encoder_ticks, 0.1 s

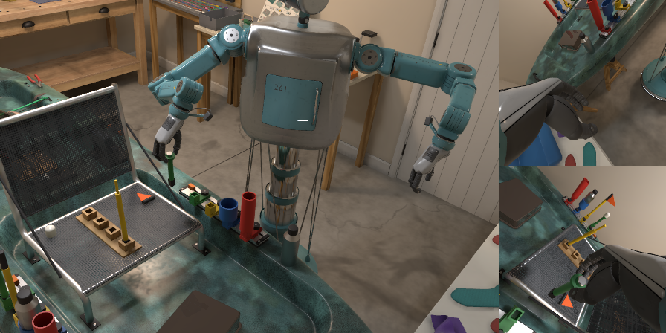R joints 42 46 -33 113 32 -111 59, 453 -340 246, -20 -4 -98, 84 -52 -15, 28, tips 15 24 124, 23 67 125, 7 67 126. L joints 28 87 -30 104 94 -69 -26, 364 459 245, -24 20 -95, -73 61 31, 40, tips 15 -19 124, 24 -74 125, 6 -74 126. Torso joints 466. Base. Camera 1652 123 1066, -82 -14 -55, -21 98 6
2525,2577,1676,3331,2418,785,2720,28,15,24,124,23,67,125,7,67,126,2362,3038,1705,3230,3123,1261,1750,40,15,-19,124,24,-74,125,6,-74,126,466,0,0,2048

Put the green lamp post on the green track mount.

2572,2572,1555,3374,2464,745,2842,13,16,36,122,23,62,124,7,60,123,2363,3038,1706,3230,3123,1261,1750,40,16,-20,124,24,-74,125,6,-73,125,465,0,0,2048
